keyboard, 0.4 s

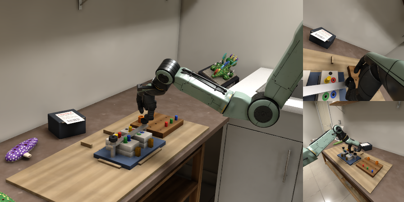R 0 564 1415, -4 100 7, -38 -8 92, 18, tips 22 30 129, 23 82 130, 8 52 89, -13 48 79. Base. Camera 1477, 2 33 94, 100 -5 0

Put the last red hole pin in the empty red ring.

> d62 f22 w60 e8 x1
